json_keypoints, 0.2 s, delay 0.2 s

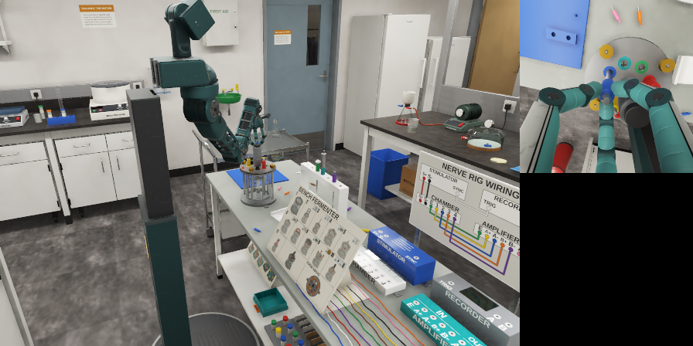R 452 399 300, 15 9 -98, -31 -94 -14, 13, tips 0 -14 152, 13 8 152, -12 7 152. Base. Camera -226 -1268 875, 35 85 -38, 92 -39 -2
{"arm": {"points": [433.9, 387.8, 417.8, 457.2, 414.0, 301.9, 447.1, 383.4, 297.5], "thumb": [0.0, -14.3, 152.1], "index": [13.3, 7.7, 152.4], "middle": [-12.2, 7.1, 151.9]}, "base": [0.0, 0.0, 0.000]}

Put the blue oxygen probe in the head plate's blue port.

{"arm": {"points": [433.4, 387.4, 358.0, 454.9, 408.0, 241.3, 448.7, 389.2, 238.6], "thumb": [0.0, 6.4, 140.2], "index": [-12.7, -9.3, 133.4], "middle": [12.6, -6.8, 134.2]}}
